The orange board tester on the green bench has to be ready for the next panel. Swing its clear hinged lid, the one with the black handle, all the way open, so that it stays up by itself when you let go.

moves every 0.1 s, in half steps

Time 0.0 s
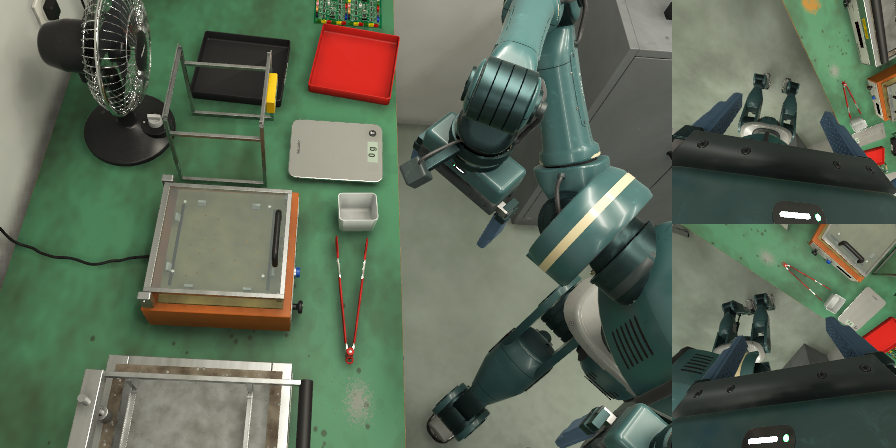C560 R547663346499600500431500572110e578632411 L584663267500600501431499573110e650624234

hold
R494516505499502503500
R484540512498506505500
R474566519495512509500e495540531
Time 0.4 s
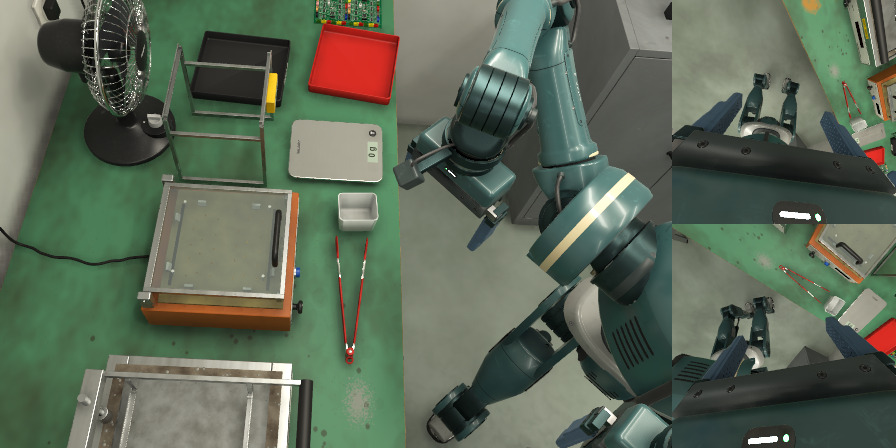C560 R544669348496600499433499575110e577635413 L584663266500600501431499573110e650624234

R465584525494518511500e501552539
R463592529495520513500e505554540
R461596529494520516500e512552536
R461596529495520518500e523540531
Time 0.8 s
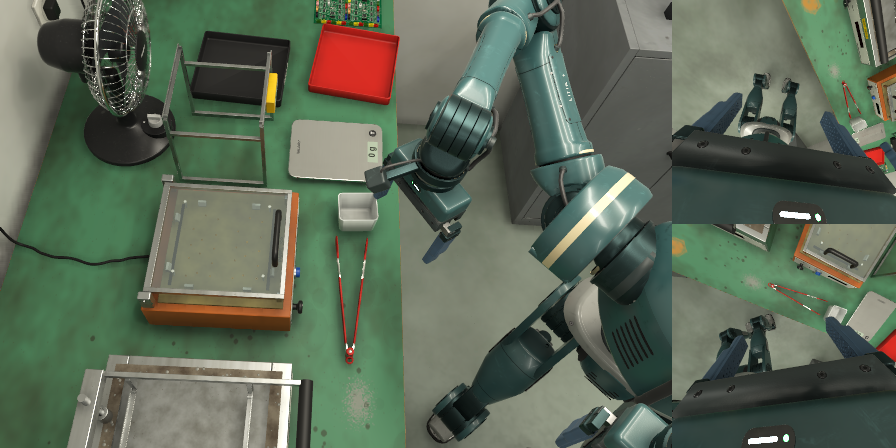C560 R536690355485599496446496584110e578646422 L583663267500600501431499573110e650623234

R461596529494520516500e531526523
R461594529492522517500
R461594529493522519500
R459594530495522518500
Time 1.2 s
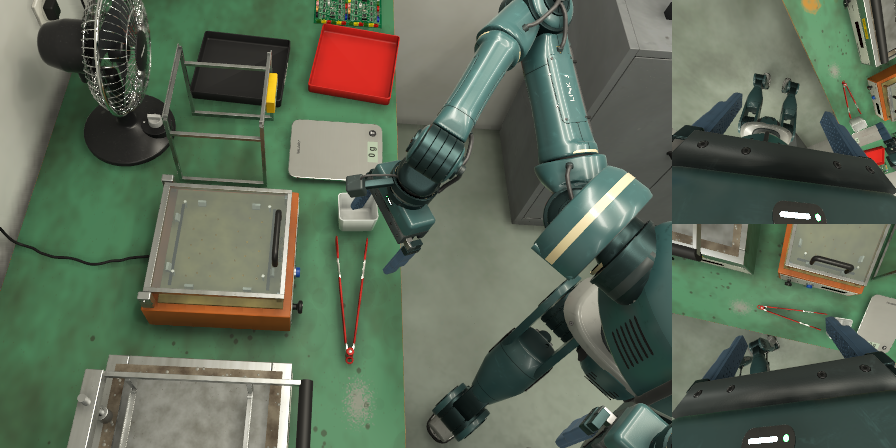C560 R527712362472596494461494592110e584651426 L584663267500600501431499573110e650624234

R458592533494524516500
R458592533493524519500
R458594533493524519500
R460594532493524519500
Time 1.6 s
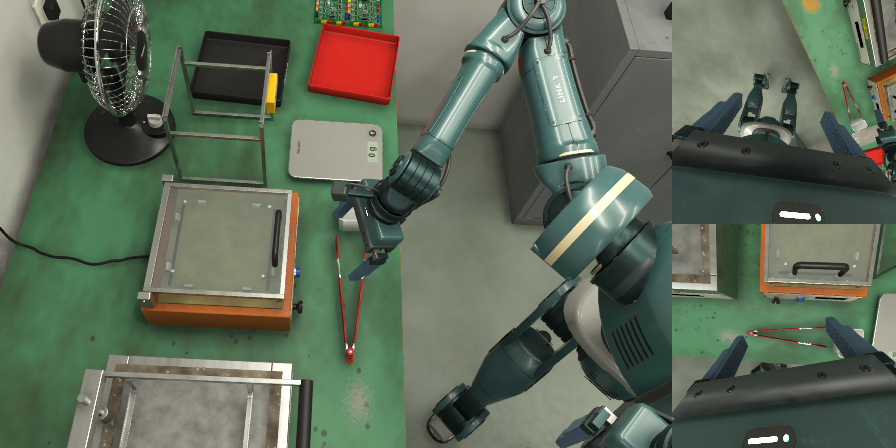C560 R518733369459591495478495597110e582652426 L584663267499600501431499573110e650624234

R459592535493526519500e464538504
R457594536493526519500e459552506
R457594536493524519500e458558504
R463582530494520516500
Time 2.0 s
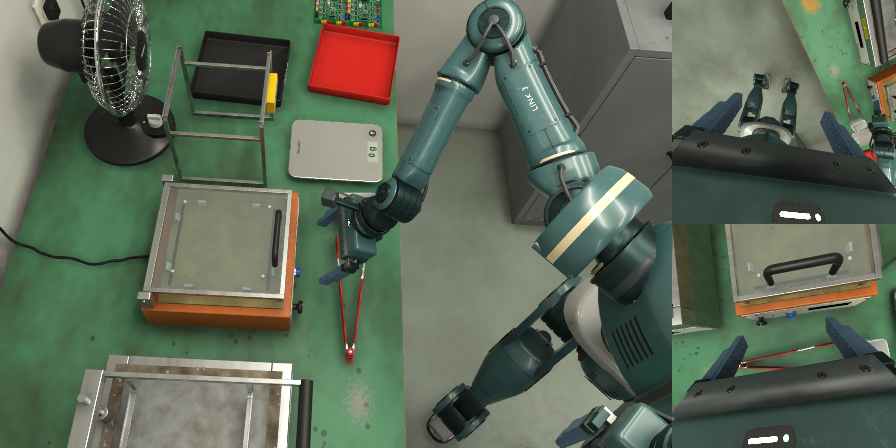C560 R510754376447585499496499600110e574662427 L583663267499600501431499573110e650623234

R473562523497516512500
R485536516499510507500
hold
R497500504
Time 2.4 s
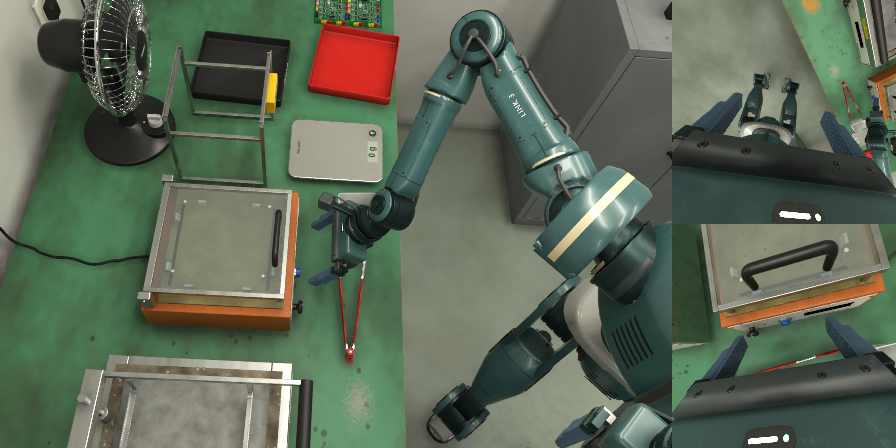C560 R507761378443582501501500600110e569668426 L584663267500600501431499573110e650624234

hold
hold
hold
R476504500
R454510502
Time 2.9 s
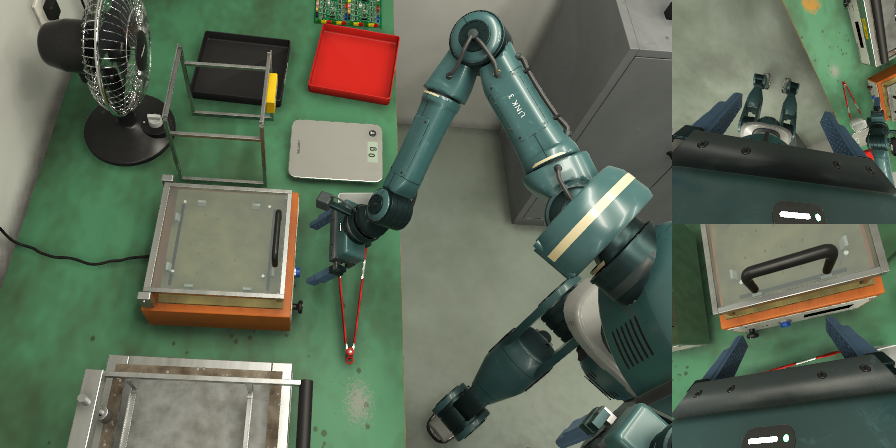C560 R505761379443582501502500600110e568668426 L584663267499600501431499573110e650624234

R456520501
R467524500
R474522501
R476516500
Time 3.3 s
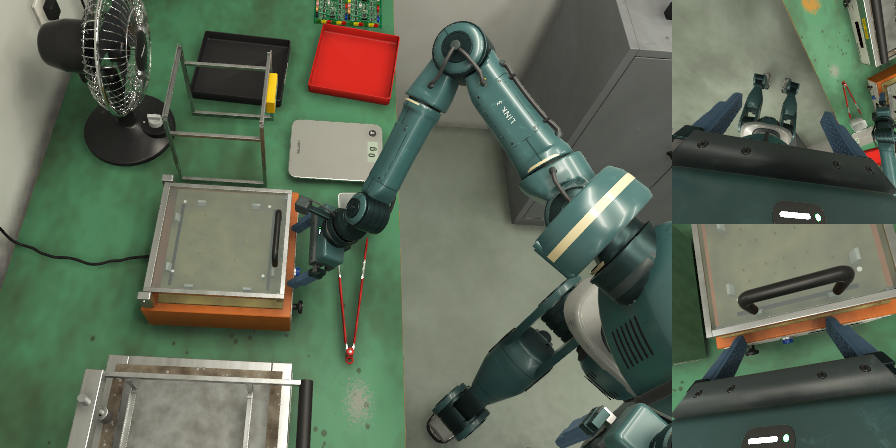C560 R497765379443582501502500600110e562672423 L584663267500600501431499573110e650624234

R482508500
R487500500
R493486499
R493468499
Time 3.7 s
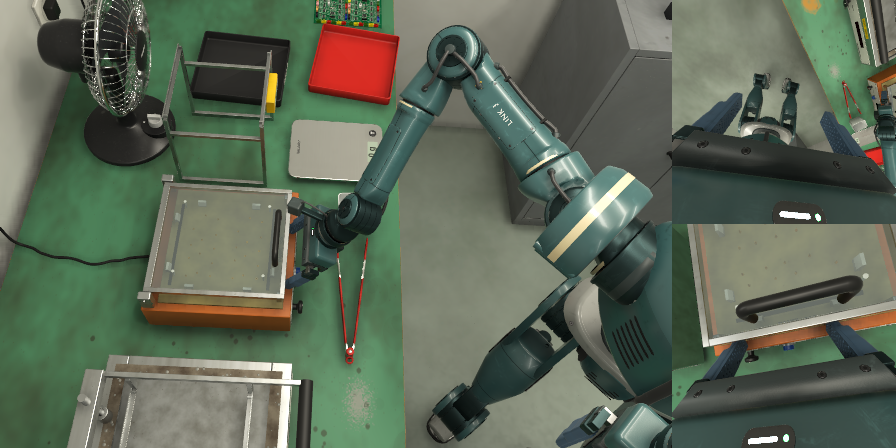C560 R494766379443582501501499600110e561672423 L584663267500600501431499573110e650624234

R491446500
R487426500e530480512
R476410500e533480513
R467400500498502505500
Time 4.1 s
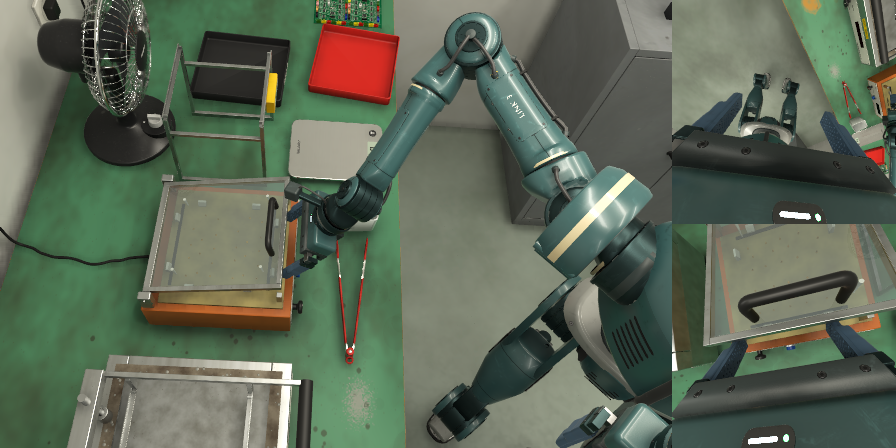C560 R493751379444583501501499600110e567667425 L584663267500600501431499573110e650624234

R454398502499502512500
R445402501499502516500
R435404502500502518500
R428412501500502518500
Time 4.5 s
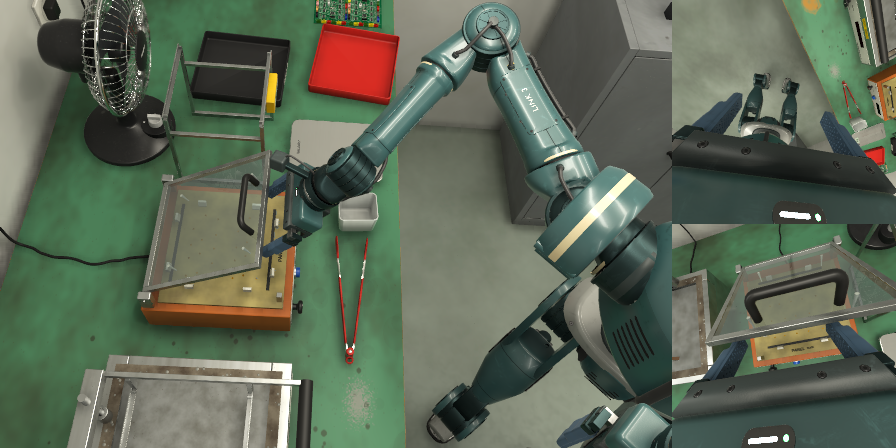C560 R483730379436577500501500600110e570664426 L584663267499600501431499573110e650624234

R421420502500502518500e477518493
R415424502500502518500e469524490
R410432502500502518500
R406440502500502518500
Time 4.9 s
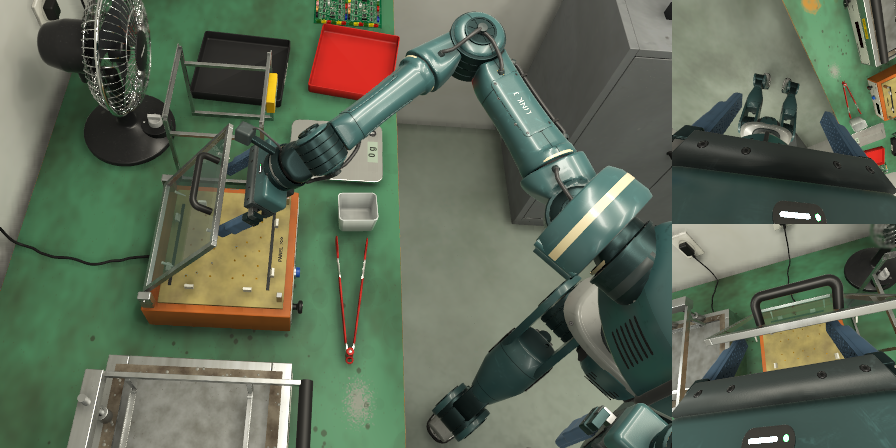C560 R465714379427569501501500600110e564669424 L584663267500600501431499573110e650624234

R402450502500502518500
R399460501500502518500
R402474502501502517500
R408484501501500515500
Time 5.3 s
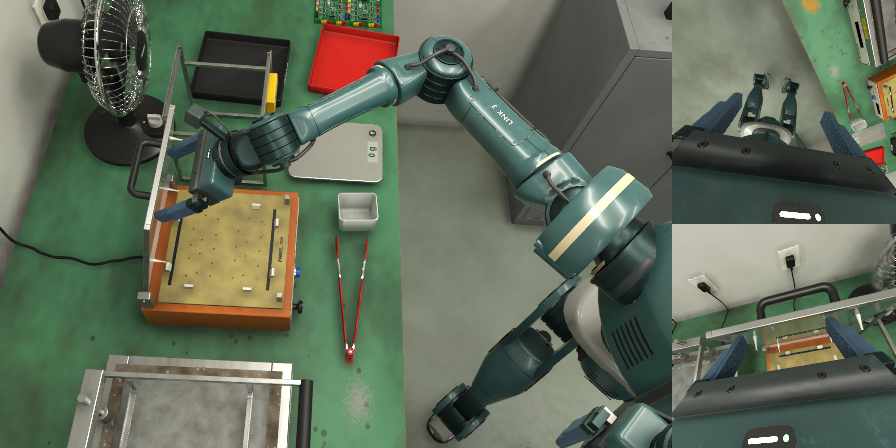C560 R443705380419559502502500600110e552676417 L584663267499600501431499573110e650624234

R426492502500500513500
R441496501501500511500
R458498500501500506500
R471500500
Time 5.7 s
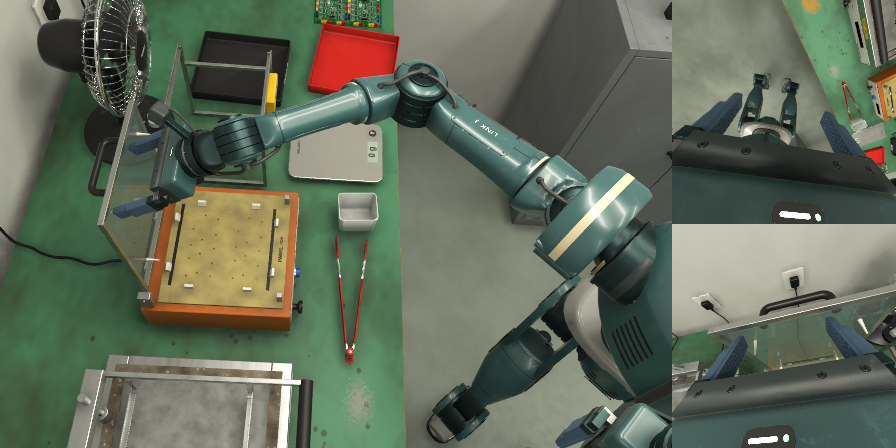C560 R430704380416554502502500600110e544682410 L584663267499600501431499573110e650624234

R482500500
R486498498
hold
hold
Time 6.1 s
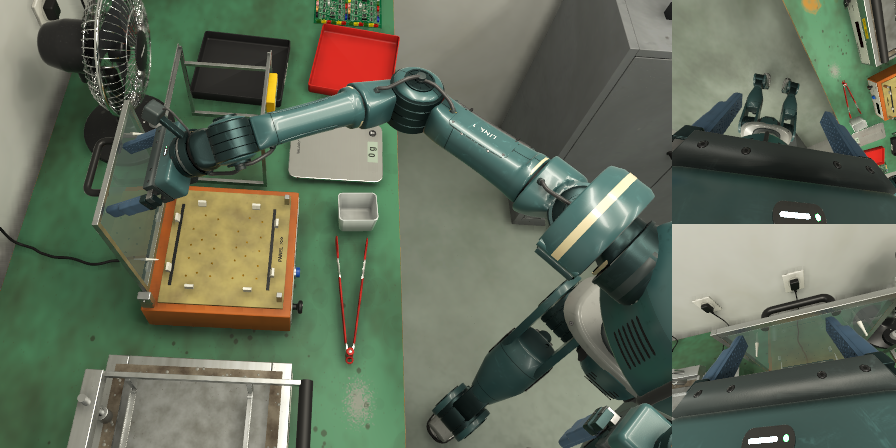C560 R428703380415553502503499600110e543683408 L584663266499600501431499573110e650624234

hold
hold
R504502500
R524496500
R557482500
